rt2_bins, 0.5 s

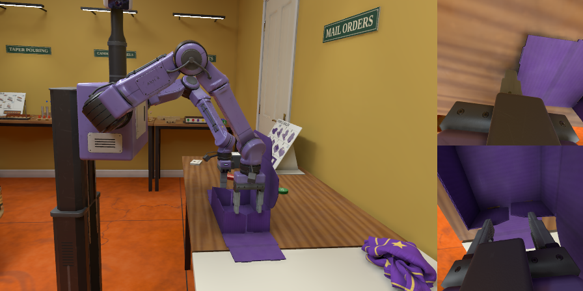R 506 -186 890, 0 0 -100, 99 12 0, 66. L 456 255 826, 0 -5 -100, 11 -99 4, 0. Base. Camera 342 -1230 1306, 6 98 -19, 100 -5 4

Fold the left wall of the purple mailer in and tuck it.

0 128 128 128 128 128 128 76 128 121 119 131 128 129 255 128 128 128
